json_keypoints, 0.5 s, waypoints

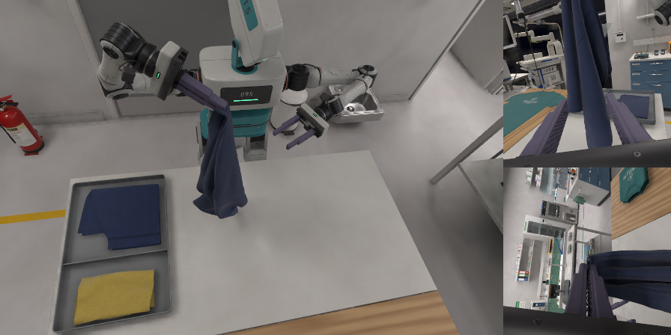R 497 -158 664, 45 81 -37, -10 -37 -92, 3. L 374 92 356, 44 -89 -10, -90 -44 0, 63. Base. Camera 1019 -243 1194, -53 20 -83, 19 98 11
{"right": {"points": [442.1, -255.0, 708.9, 497.8, -153.7, 674.7, 495.4, -162.2, 653.4]}, "left": {"points": [321.3, 198.5, 368.3, 337.1, 73.0, 355.8, 411.8, 110.1, 356.0]}, "base": [0.0, 0.0, 0.000]}

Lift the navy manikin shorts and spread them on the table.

{"right": {"points": [441.8, -255.1, 709.3, 497.4, -154.3, 674.0, 495.3, -161.6, 655.5]}, "left": {"points": [321.1, 198.5, 368.4, 336.9, 73.1, 355.8, 411.6, 110.2, 356.0]}}
